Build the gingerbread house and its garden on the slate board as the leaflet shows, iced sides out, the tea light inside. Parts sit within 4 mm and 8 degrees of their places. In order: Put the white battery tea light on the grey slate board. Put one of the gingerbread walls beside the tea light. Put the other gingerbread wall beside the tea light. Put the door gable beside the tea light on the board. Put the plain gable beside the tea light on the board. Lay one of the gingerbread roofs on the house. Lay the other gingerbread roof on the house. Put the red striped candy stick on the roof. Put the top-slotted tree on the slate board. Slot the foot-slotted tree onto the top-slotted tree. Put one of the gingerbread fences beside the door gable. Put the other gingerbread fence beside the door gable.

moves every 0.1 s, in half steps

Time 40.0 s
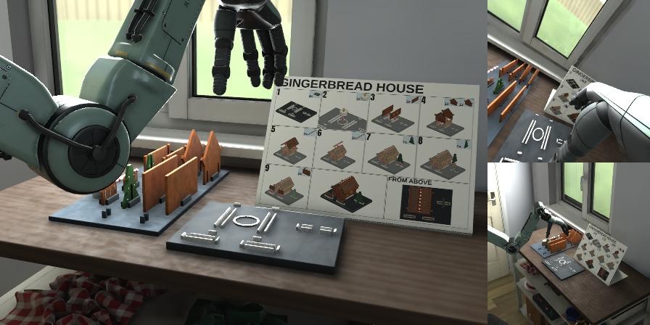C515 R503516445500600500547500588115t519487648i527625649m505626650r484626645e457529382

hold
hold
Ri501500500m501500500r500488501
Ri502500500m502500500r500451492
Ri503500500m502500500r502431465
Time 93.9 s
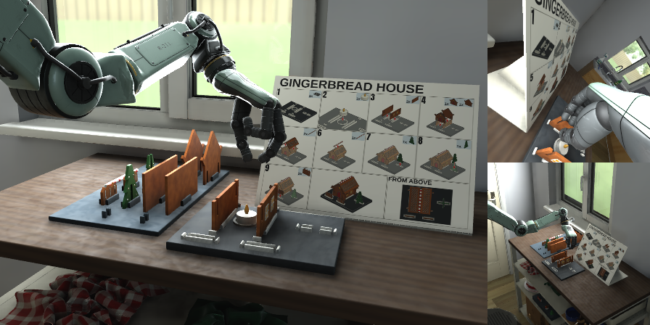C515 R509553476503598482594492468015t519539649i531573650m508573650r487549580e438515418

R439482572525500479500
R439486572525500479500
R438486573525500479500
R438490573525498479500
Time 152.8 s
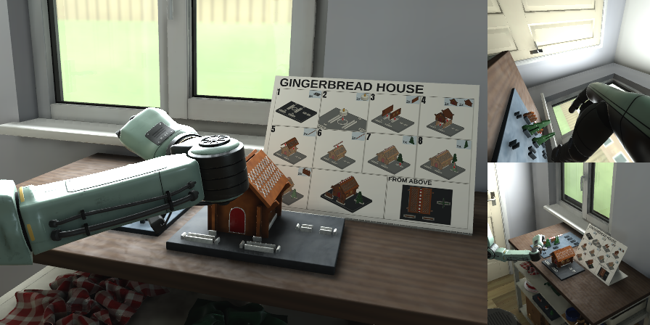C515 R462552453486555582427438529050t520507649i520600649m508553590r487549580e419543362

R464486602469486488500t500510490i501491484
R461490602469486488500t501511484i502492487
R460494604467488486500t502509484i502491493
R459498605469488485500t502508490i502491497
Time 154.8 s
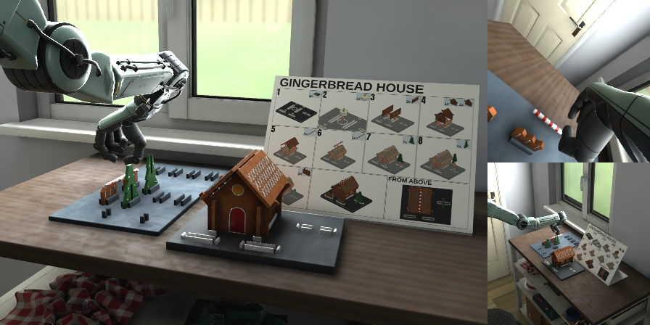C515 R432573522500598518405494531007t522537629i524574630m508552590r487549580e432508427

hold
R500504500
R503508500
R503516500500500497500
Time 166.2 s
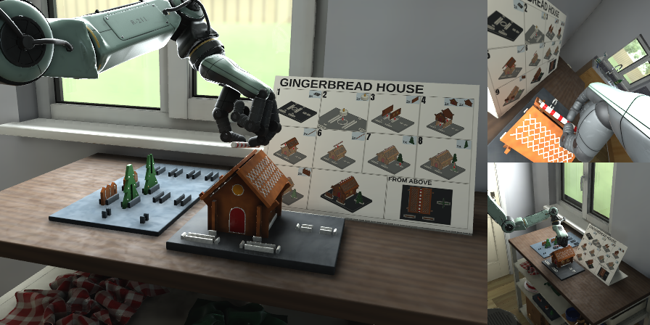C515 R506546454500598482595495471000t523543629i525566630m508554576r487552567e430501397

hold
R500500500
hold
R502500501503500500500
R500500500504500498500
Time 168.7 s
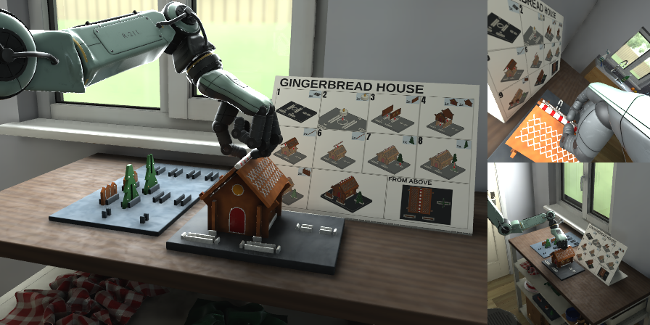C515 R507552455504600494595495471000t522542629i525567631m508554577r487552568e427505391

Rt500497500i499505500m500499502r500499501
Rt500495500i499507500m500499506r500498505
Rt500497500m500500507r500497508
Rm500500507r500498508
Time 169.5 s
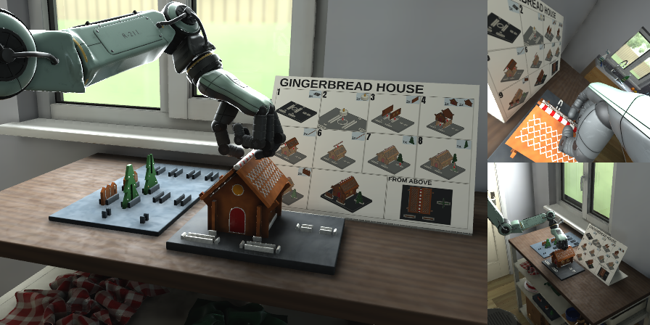C515 R507552455504600494595495471006t522538629i524575631m508552589r487548580e427505391

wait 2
R500494500
R500488500
R501480498
R501472498502500501500
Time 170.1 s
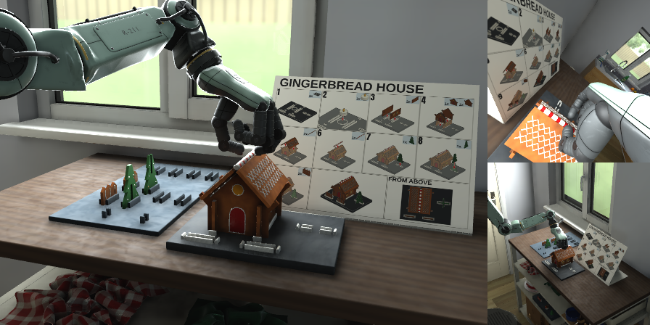C515 R507549454504600494595495471006t522538629i524575631m508552589r487548580e428505391

R500472500
R498478499
R500488500
R500494500
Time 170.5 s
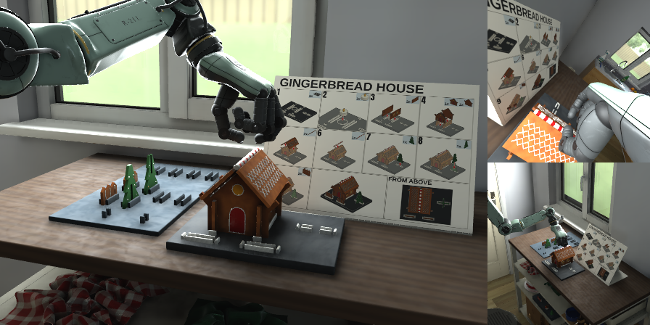C515 R507545454503600495596495471006t522538629i524575631m508552589r487548580e428504391

hold
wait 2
Rt500499501i499502502
Rt500492509i497512512
Rt501478518i496530519
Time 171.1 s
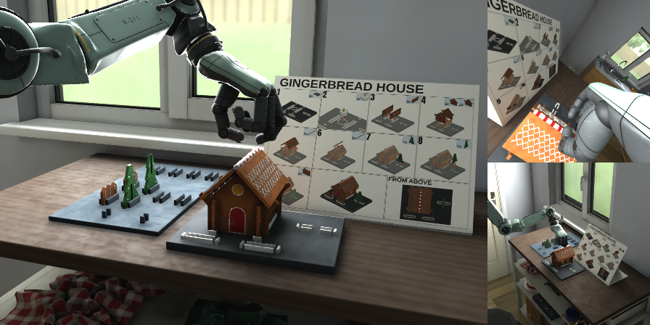C515 R507544454503600495596495471011t522535632i523579636m508552589r487548580e428504392

Rt498459517i497541514
Rt500461509i499533504
Rt498476501i500514499
Rt498490498i500505498
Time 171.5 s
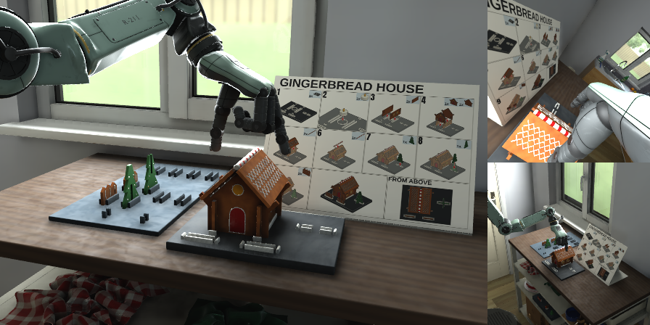C515 R507544454503600495596495471077t521490649i519622649m508552589r487548580e428504392

hold
hold
R490498512t500504501i500493501
R477494525500502500500t500507501i500488502
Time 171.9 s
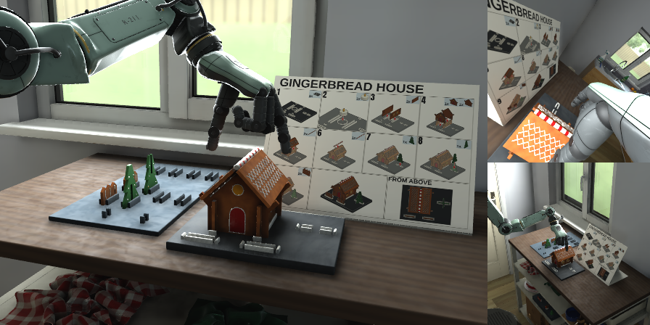C515 R506544455503600495596495471079t519489648i519622649m508552589r487548580e428504392

R458488546502504501500t500510501i500487501
R441486563502504501500t500510500i500489500
R432488571502504501500t500510500i500490500
R427492572502504501500t500510500i500490500
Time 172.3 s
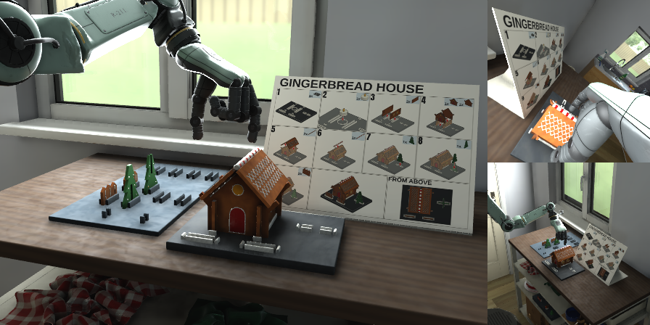C515 R494541468503600496595496468057t519502649i519606650m508552589r487548580e425501400

R424500572502504501500t500511500i500490500
R423510569503504500500t500511500i500490500
R423520566t500510500i500490500
R423526564503504500500t500510500i500489500
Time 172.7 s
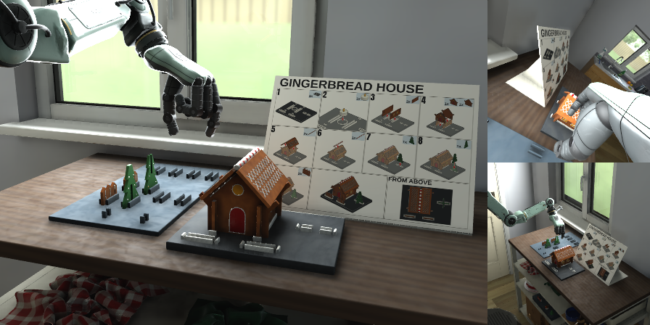C515 R477544483503600497594496465037t519516649i519592650m508552589r487548580e420496410

R423532561t500510500i501489500
R425538558501504498500t500510500i501489500
R430538552t500510500i501489500
R439532543503502500500t500510500i500496500
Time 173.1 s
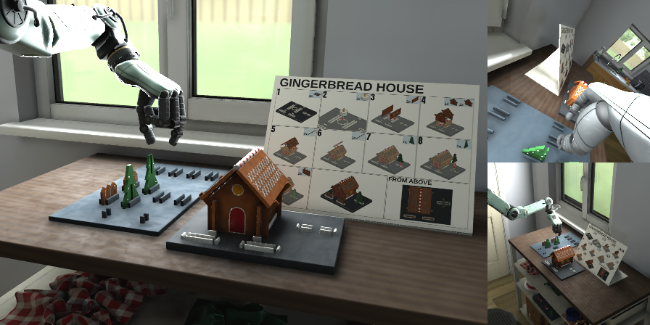C515 R460552496505600497592494462018t519528649i521578650m508552589r487548580e414489421

R456522529t500510500i500496500
R475512516t500503499i500496499r500500499
R491504505i500499500r500501500
R499500502t500502500i500499500r500500501
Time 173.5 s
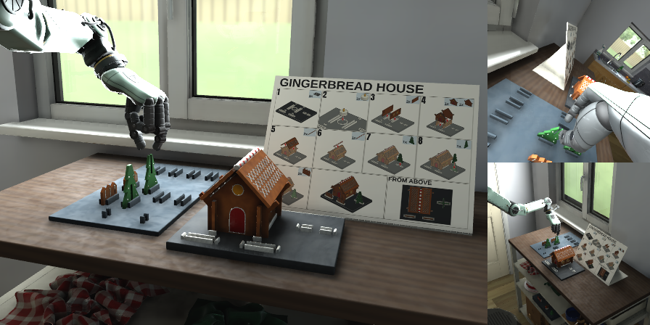C515 R453555501505600498592495461009t519535648i521574650m508552589r487548579e411485425

Rt500503500i500498500r499500500
Rt501508498i501493498m500500497r500500497
Rt500501500i500501500m500501500r501500500
R500504500t500501500i500499500r500500501
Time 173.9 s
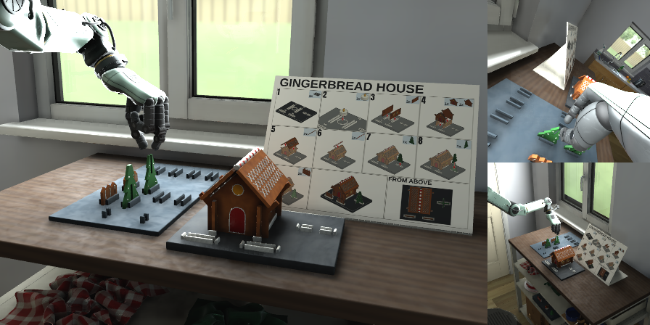C515 R453555501505600498592495461001t520540647i522570649m508552588r486549578e411485425

R500510500t500505499i500496499m500500498r500500498
R500518503t500498501i500502501m500500501r500500501
R500524503501500498500t499497501r500500501
R500528500i499505501
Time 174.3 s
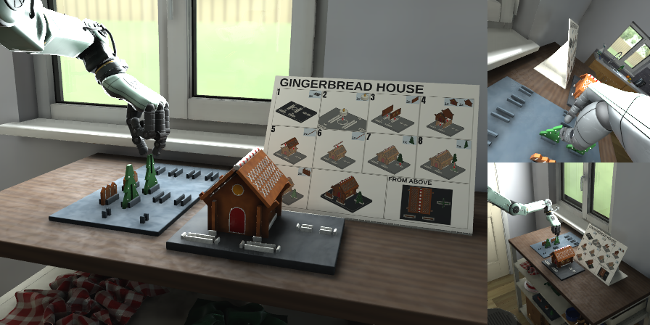C515 R454559501505600499592495461004t519539648i521573650m508553589r487548579e411484426

R498526499t500499500
R500522500
R500518500
R500514500
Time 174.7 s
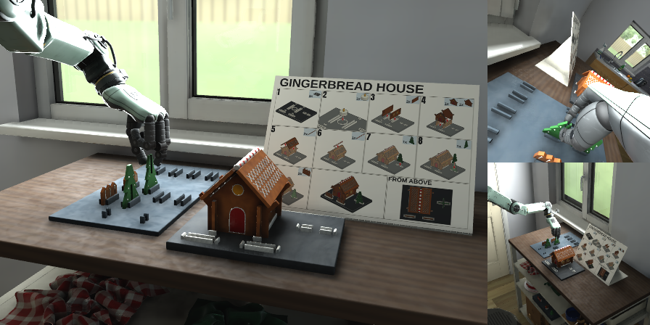C515 R454564501506600499592494461006t519538648i521574650m508553590r487548580e411482428

R500510500
hold
hold
hold
Rt500503500i500497500
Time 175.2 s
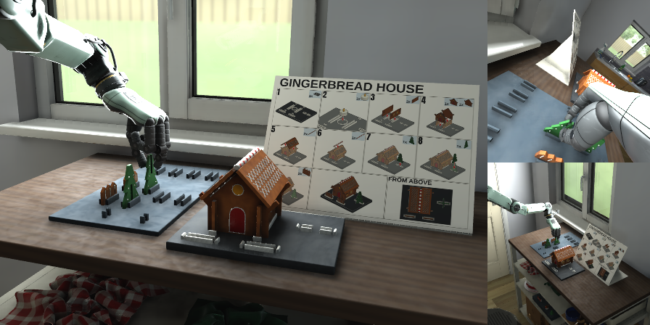C515 R453565501505600499592495461006t519538648i521574650m508553590r487548580e411482429

Rt500504500i500496500
Rt500504500i500496500
Rt500504500i501496500
Rt500504500i501496500
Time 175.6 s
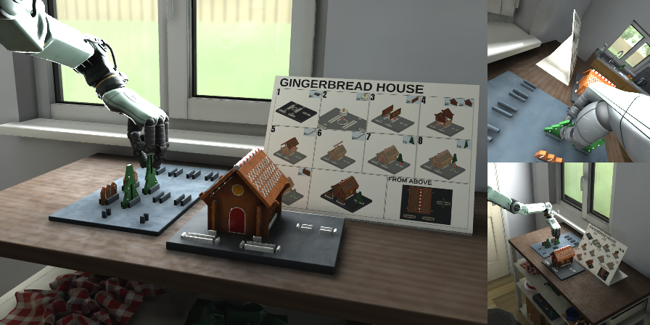C515 R454566501505600499592495461000t519542648i521570650m508553590r487548580e411482429

Ri501496500
Rt500504500i500496500
Rt500499500i500499500
Rt500504498i500496498m500499499r500500499
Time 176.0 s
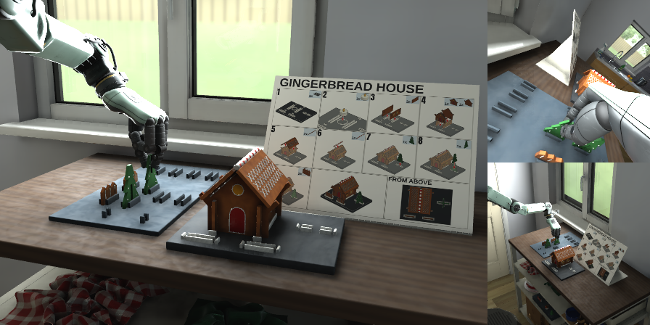C515 R454565501505600499592495461000t519545649i522567651m508553590r487548580e411482429

Rt501508497i501492497m500499496r500500496
Rt501511496i501490496
Rt501510497i502490497m500500496r500500496
Rm500500496r500500497
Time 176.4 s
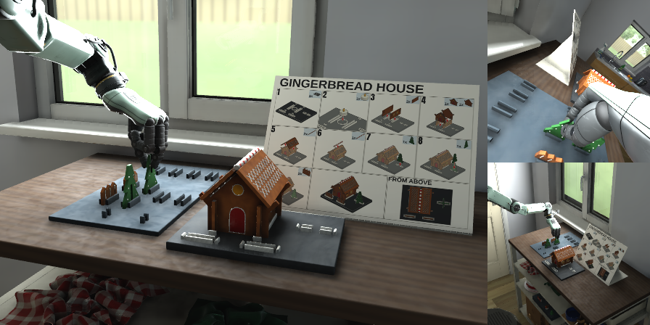C515 R454566501505600499592495461000t519546648i522565650m508552586r487549575e411482429

Rm500500496r500500497
Rm500500496r500501497
Rm500500496r500501497
hold
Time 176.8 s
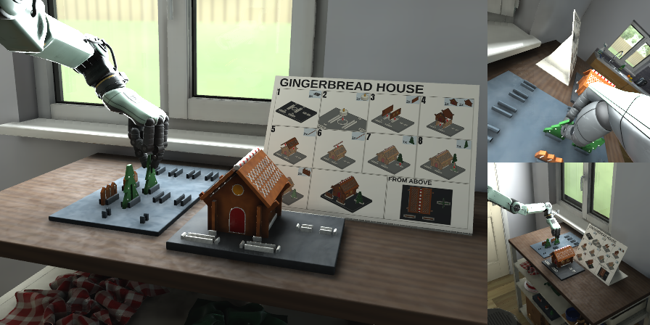C515 R454566501505600499592494461000t519546648i523565650m508552580r487549571e411482429

R500498500t501510497m500500497r500501497
R500492500i501490496m500501497
R503480500r500501498
R504464498t502511497m500501498r500501499
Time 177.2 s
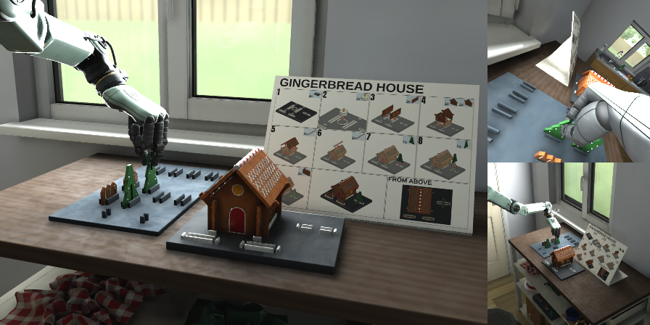C515 R454564501505600499592495461000t519546648i522565650m508553577r486550568e411483428

R509452495501496498500m500501499
R516446493501492498500t502512496i502489496
R520444488503492497500t502513495i502487495
R527442486505488497500
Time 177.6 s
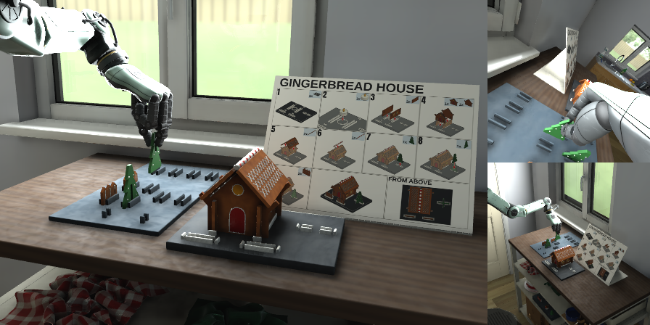C515 R457551500507600501594494466000t520547648i522565650m508554575r486551568e412490421

R537440483505482497500
R545438480505476494500
R554438474506472492500
R562442471506468492500
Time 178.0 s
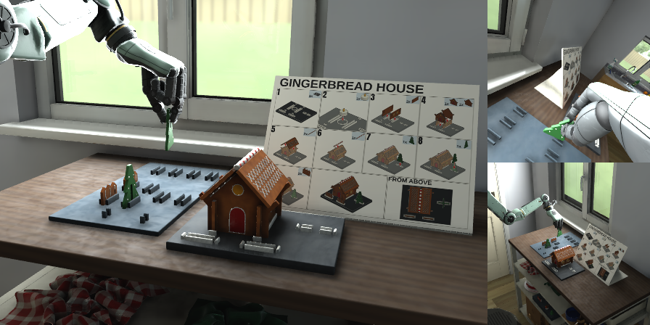C515 R465539496509599506598492480000t520547648i522565650m508554575r486551568e414498409

R569446468506466492500
R569454468505466491500
R568462467505464491500
R568468467505464491500
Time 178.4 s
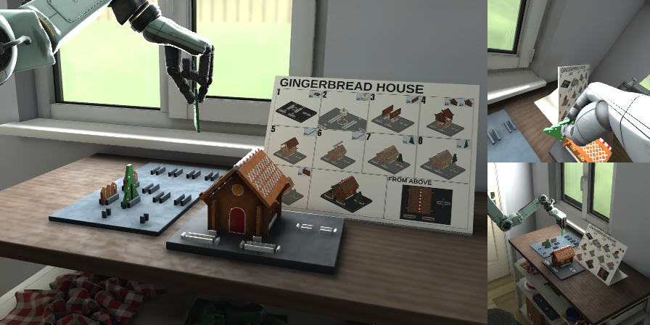C515 R482527489512598514599487509000t520547648i522565650m508554575r486551568e418504397

R569474466502466491500
R567480464501466493500
R567488464501466493500
R569494463501466493500
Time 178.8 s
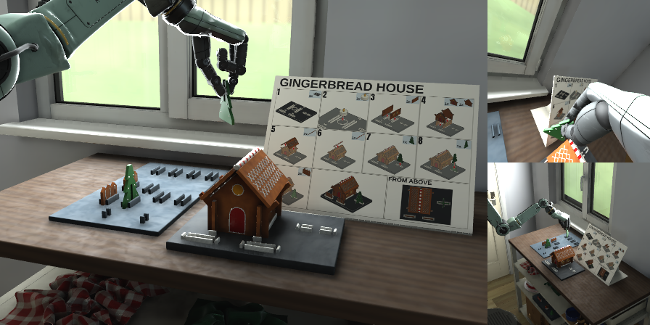C515 R497522482513597518592481535000t520547648i522565650m508554575r486551568e423507388

R568504460498464493500
R570510458497464495500
R568518457495466496500
R568526454494466498500
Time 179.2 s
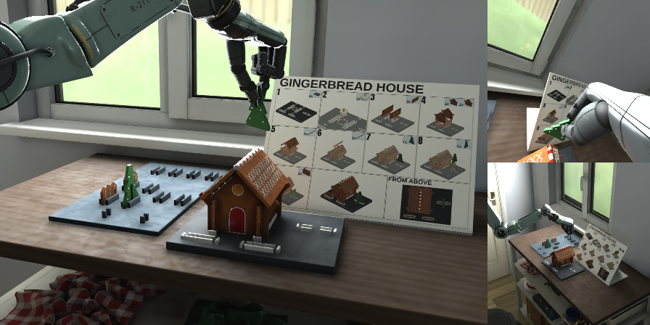C515 R512524473512598518578479559000t520547648i522565650m508554575r486551568e430507382

R567536452494466498500
R566544450493466499500
R561554449490468500500
R556558450492470501500
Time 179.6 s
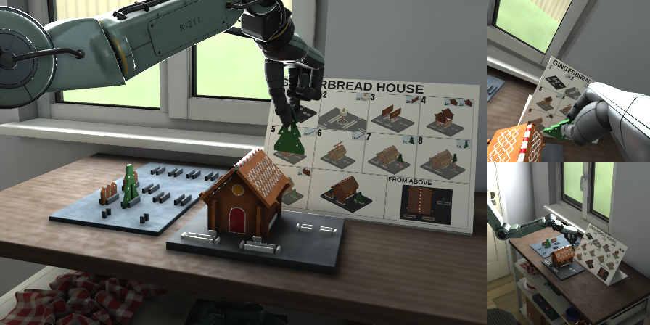C515 R527534462508599515559484579000t520547648i522565650m508554575r486551568e440504379

R545560454493474502500
R537556460494478501500
R528554466494484501500
R518550471494488501500
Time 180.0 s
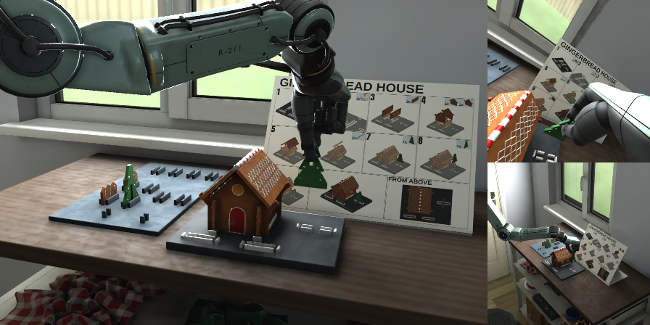C515 R536548452504599511545488589000t520547648i522565650m508554575r486551568e448501377

R513548474494490501500
R509544479496492502500
R504534485
R503520490498498499500
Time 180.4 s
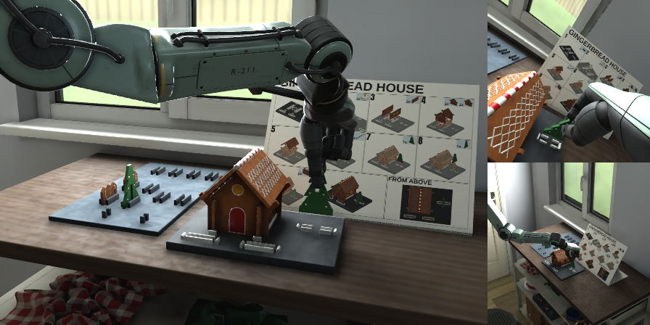C515 R538557448502600509540491591000t520547648i522565650m508554575r486551568e451500376

R499508494
hold
hold
hold
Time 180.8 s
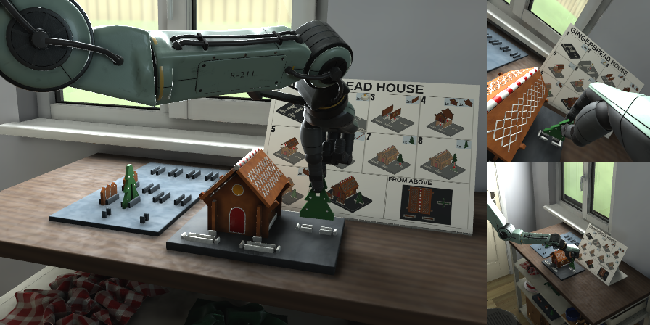C515 R538558447503600508539492592000t520547648i522565650m508554575r486551568e451500376

R502502501500500503500
R503504500502500504500
R507506498502500507500
R507508498502500510500
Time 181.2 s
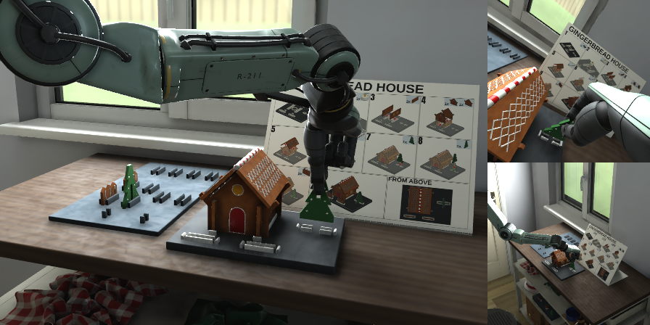C515 R539559447498600509539492592000t520547648i522565650m508554575r486551568e453499377

R507510498503502513500
R507512498502502510500
R505512497501500506500
R503512500
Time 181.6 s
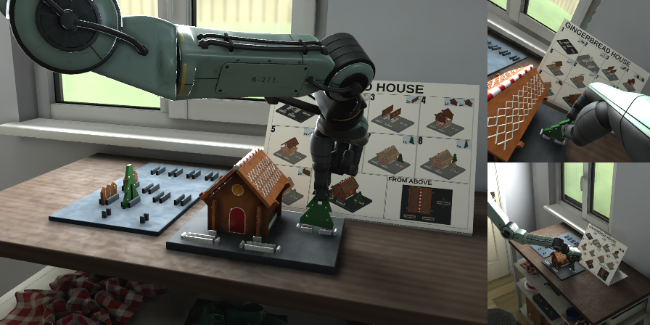C515 R540562446492599510540494591000t520547648i522565650m508554575r486551568e458495377

R500510500
R500506500500500497500
R498504499499500494500
R494504501498500493500
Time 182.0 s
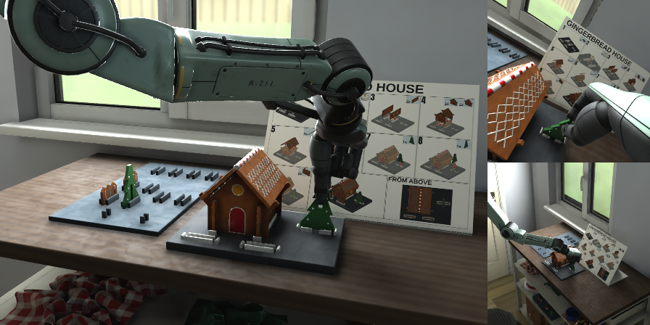C515 R540563446494599510540493591000t520547648i522565650m508554575r486551568e458496377

R493504502498500493500t501508498i502491497
R493502502499500492500t501504499i501495498
R494502501498500493500
R497502500498500496500m500500501
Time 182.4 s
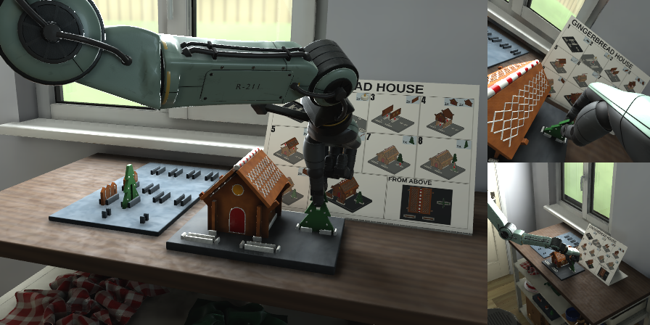C515 R539564447500600508540492591000t520546648i522566650m508554576r486551568e454498377

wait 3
Rt500502499i500497499
Rt500499500i500499500
Ri500501500
hold
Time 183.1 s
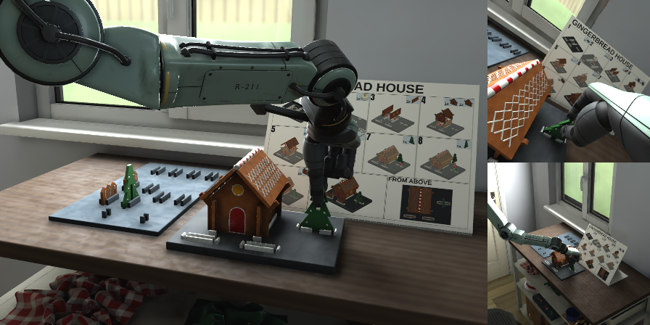C515 R539564447500600508540492592000t519545648i522566650m508554576r486551568e454498377

Rt500499500i500501500
Ri500502500
Rt500495500i499505500
Rt500496500m500500501r500499501
Ri499504500m500499506r500498506
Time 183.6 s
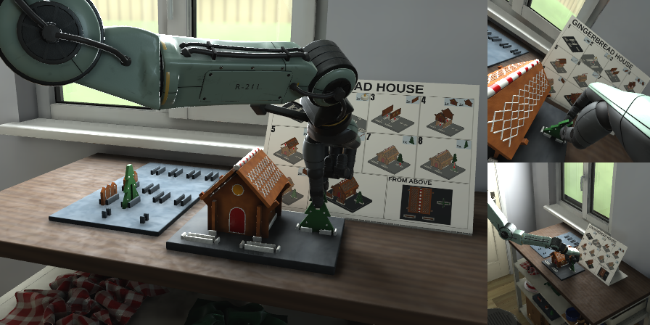C515 R539564447500600508540492592001t519542648i522570650m508554577r486551568e454498377

Rt500498500m500498508r500497508
Rm500500505r500498507
Rm500501504r500500505
Rm500500503r500500504
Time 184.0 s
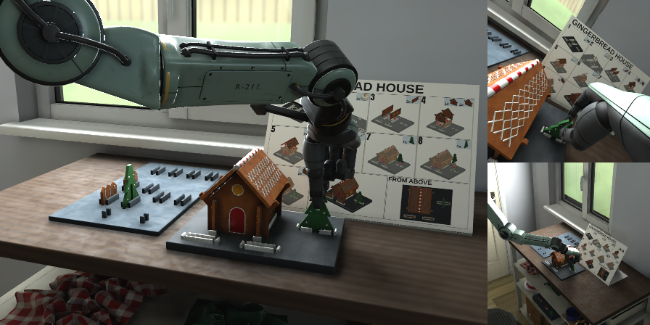C515 R539564447500600508540492592005t519539648i521573650m508553584r487548577e454498377

Rm500500503
Ri500501500m499500503
R500496500
R500490500m500500502
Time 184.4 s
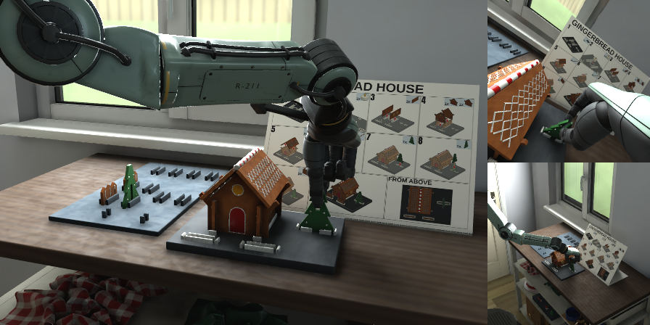C515 R539564447500600508540492592005t519539648i521574650m508553588r487548579e454498377

R500480500m500499501
R498468499
R489458501499504502500
R476452504502510504500
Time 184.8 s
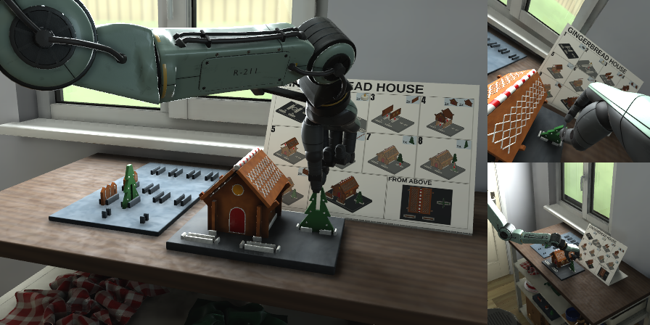C515 R537556447500600508542493590005t519539648i521574650m508552589r487548579e452500376

R457450509505516507500
R437452511505524509500
R424458511505528509500
R419464514507530511500
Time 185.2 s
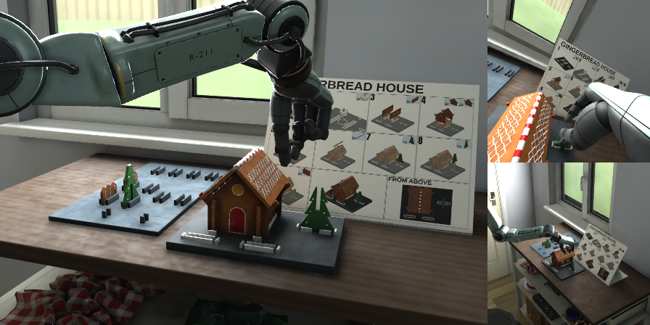C515 R523546449496599513559492581005t519539648i521574650m508552589r487548579e439506373

R419470514507532513500
R421478516506534512500
R421486516506534512500
R422492517504532514500
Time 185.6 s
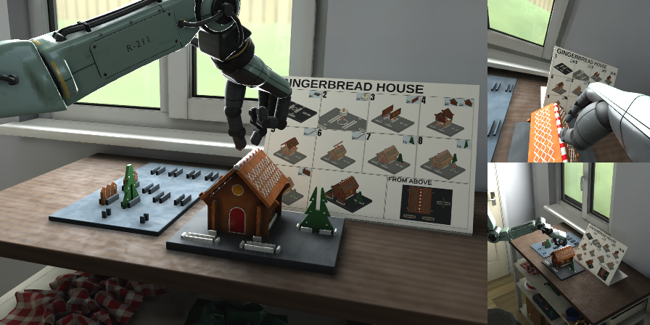C515 R505541453491598520578494562005t519539648i521574650m508552589r487548579e425511369

R425496517503532513500
R428500516504532511500
R428506516504532511500
R427510518504534511500
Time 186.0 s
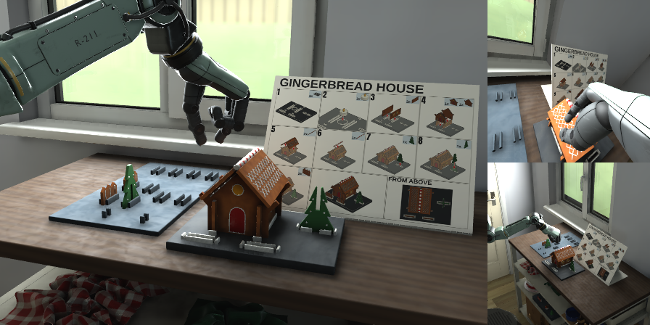C515 R488541456489596526592500540005t519539648i521574650m508552589r487548579e414514365

R429514517504534511500
R431518519502532510500
R431522519502532510500
R432526520505534509500
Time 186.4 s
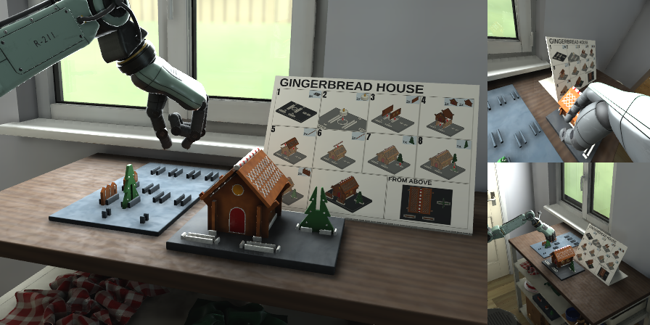C515 R472545461490595531599506514005t519539648i521574650m508552589r487548579e408514362

R432532520505534509500
R431534522502532510500
R433536523502532510500
R436538523504534508500
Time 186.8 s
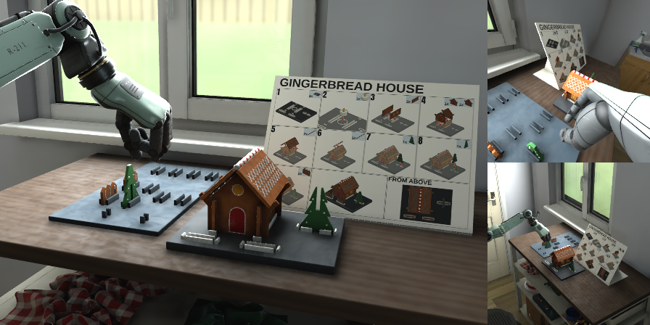C515 R457553465493593536599512488005t519539648i521574650m508552589r487548579e406514363

R440538521504532508500
R445536520504528508500
R456530516502522507500
R470520512501514506500
